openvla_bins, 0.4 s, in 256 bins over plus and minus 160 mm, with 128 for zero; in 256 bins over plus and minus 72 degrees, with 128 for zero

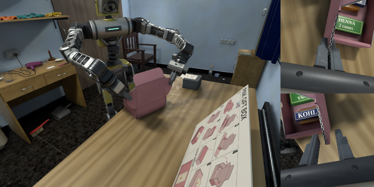R -62 14 718, 51 54 67, 55 39 -74, 30. L 174 -63 853, -41 90 16, -55 -38 74, 2. Base. Camera 528, -6 -87 -49

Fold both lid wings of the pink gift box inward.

134 133 136 128 129 128 0 128 128 128 128 128 128 1 128 128 128
